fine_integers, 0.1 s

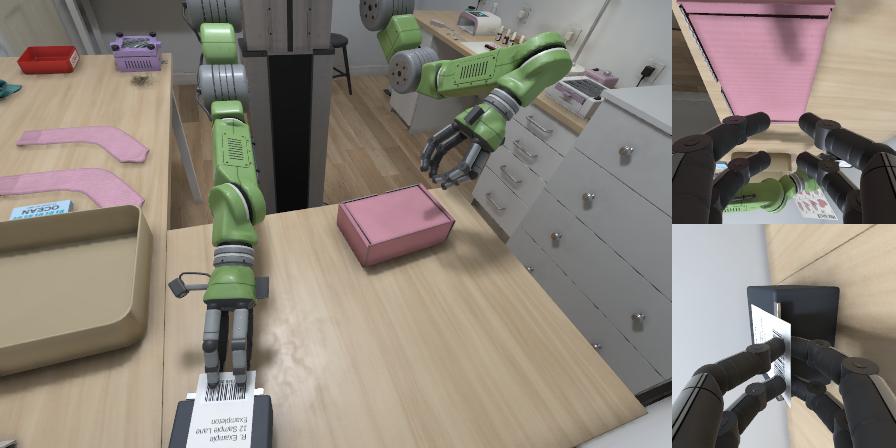R 773 -276 79, 89 -20 -42, -41 9 -91, 0, tips 18 -6 147, 18 8 146, -18 8 146, -18 -6 146. L 536 160 176, 10 -61 -79, 99 11 3, 22, tips 19 19 146, 18 -19 147, -18 -19 146, -18 19 147. Base. Camera 973 -227 566, -65 27 -71, 31 95 8
77320,-27584,7868,-13762,17123,-11013,0,1796,-552,14654,1842,820,14626,-1842,786,14631,-1842,-573,14645,53563,15953,17640,17224,19072,-5579,2213,1899,1897,14639,1842,-1916,14690,-1842,-1883,14636,-1842,1900,14665,0,0,0

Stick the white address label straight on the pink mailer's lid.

77288,-27562,8600,-13721,17256,-10967,0,1796,-5,14409,1842,208,14363,-1842,16,14276,-1842,260,14291,53560,15956,17642,17229,19080,-5577,2213,1895,1899,14634,1842,-1906,14694,-1842,-1978,14585,-1842,1844,14690,-1,-4,2
